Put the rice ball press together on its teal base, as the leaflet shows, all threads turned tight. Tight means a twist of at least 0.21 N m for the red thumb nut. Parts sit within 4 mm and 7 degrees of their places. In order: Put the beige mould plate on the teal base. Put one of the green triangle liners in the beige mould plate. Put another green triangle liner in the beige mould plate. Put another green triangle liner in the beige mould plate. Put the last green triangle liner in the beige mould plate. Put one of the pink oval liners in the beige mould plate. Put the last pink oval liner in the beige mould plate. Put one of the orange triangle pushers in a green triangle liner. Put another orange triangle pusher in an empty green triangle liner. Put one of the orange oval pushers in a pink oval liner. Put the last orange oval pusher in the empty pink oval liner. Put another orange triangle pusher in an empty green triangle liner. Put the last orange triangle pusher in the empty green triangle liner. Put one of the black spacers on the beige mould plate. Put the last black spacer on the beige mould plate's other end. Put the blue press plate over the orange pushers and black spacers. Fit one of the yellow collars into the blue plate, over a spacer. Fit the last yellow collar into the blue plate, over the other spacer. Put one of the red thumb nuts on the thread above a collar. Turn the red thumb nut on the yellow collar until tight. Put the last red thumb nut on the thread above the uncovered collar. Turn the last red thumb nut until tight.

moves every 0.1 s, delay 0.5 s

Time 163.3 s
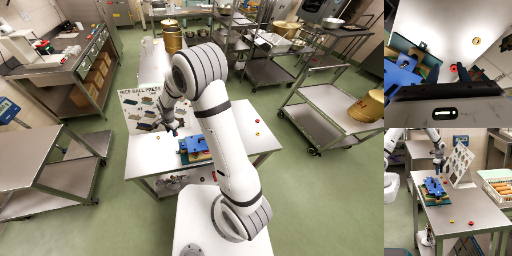C551 R465665373501600499417501556044e500539323

R494502501
R498500500500499500500
R500500500
hold
hold
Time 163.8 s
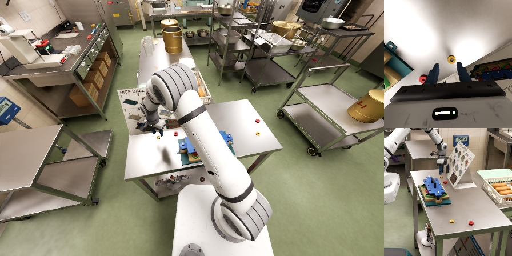C551 R445673378500600499405501532044e490550327

hold
R500504500
R500510501
R501519501
R501522501
R501519500
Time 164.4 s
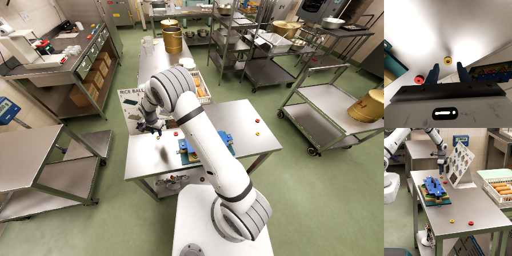C551 R444673378500600500405500530044e489550327

R500512500
hold
hold
hold
R500500499
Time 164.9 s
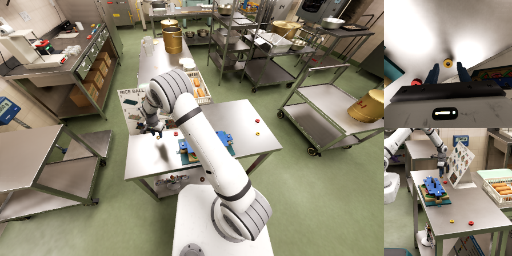C551 R444681378500600499405501531044e487555330

hold
hold
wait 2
R500500499500500500478
hold
hold
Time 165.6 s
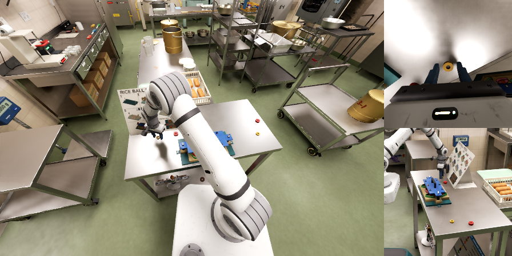C551 R444683378500600500405500531044e487556331

hold
hold
hold
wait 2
R500497500
R501492500
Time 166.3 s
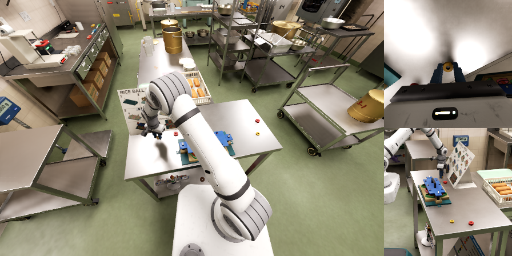C551 R444683378500600500405500531025e487556330

R507485496
R516478490
R526472484
R536471479
R542472475
R545472474
R545472473
R544472473
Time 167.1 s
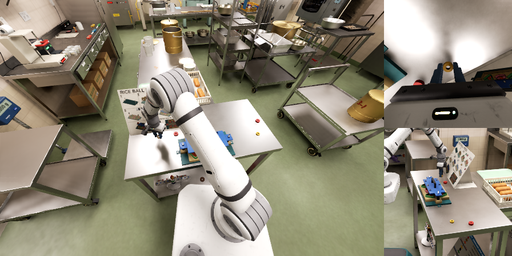C551 R447678376500600500405500531025e490551328

R544475474
R543480475
R538487478
R528493484
R516497490
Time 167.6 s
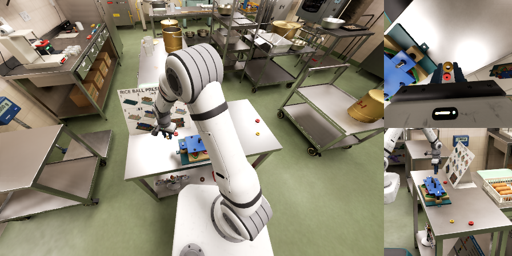C551 R469662363500600500405500531025e507530314

hold
hold
hold
hold
hold
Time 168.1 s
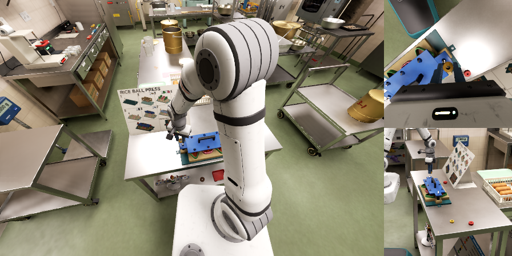C551 R487655353500600500405500531025e518522305

R500499501
hold
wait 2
R500503499500501500500
R500507499
R500510499
